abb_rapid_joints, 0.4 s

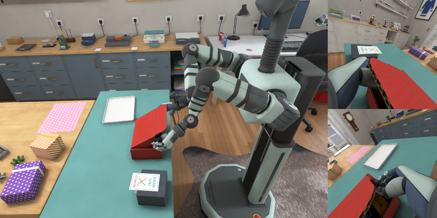R joints 110 5 52 113 76 51 124, 553 -67 104, 77 52 -38, 41 -85 -33, 4, tips 11 30 105, 20 44 104, 2 48 107, -8 36 47. L joints 119 -11 32 113 75 32 139, 556 144 104, 85 -23 -47, -20 -97 13, 0, tips 14 -31 104, 19 -43 106, 3 -42 105, -10 -41 102. Torso joints 720. Base. Camera 489 782 788, 2 -80 -60, -100 1 -4
T_ROB_R: MoveAbsJ [109.7,5.5,51.8,113.5,76.4,50.5,123.8], vmax, fine, tool0;
T_ROB_R: g_MoveTo 3.8;
T_ROB_R: Set_thumb [11.5,29.9,104.7];
T_ROB_R: Set_index [20.0,44.3,104.4];
T_ROB_R: Set_middle [2.0,48.1,106.9];
T_ROB_R: Set_ring [-8.2,35.7,47.4];
T_ROB_L: MoveAbsJ [118.7,-10.6,32.3,112.7,75.4,31.8,139.1], vmax, fine, tool0;
T_ROB_L: g_MoveTo 0.0;
T_ROB_L: Set_thumb [13.7,-31.4,104.5];
T_ROB_L: Set_index [18.6,-42.7,105.7];
T_ROB_L: Set_middle [2.7,-42.3,105.2];
T_ROB_L: Set_ring [-9.9,-41.1,101.8];
Set_torso [720.2];
Set_base [0.0,0.0,0.0];

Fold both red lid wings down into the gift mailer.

T_ROB_R: MoveAbsJ [111.3,5.7,51.3,116.1,75.6,50.2,124.9], vmax, fine, tool0;
T_ROB_R: g_MoveTo 6.1;
T_ROB_R: Set_thumb [9.4,29.8,103.7];
T_ROB_R: Set_index [19.7,46.2,104.3];
T_ROB_R: Set_middle [5.9,51.2,107.1];
T_ROB_R: Set_ring [-8.2,35.8,47.3];
T_ROB_L: MoveAbsJ [118.2,-10.6,32.1,112.3,74.9,32.1,138.5], vmax, fine, tool0;
T_ROB_L: Set_thumb [12.8,-44.5,99.7];
T_ROB_L: Set_index [17.3,-34.6,102.7];
T_ROB_L: Set_middle [3.4,-38.2,103.3];
T_ROB_L: Set_ring [-10.9,-41.2,101.9];
Set_torso [721.6];
Set_base [0.1,0.0,0.0];
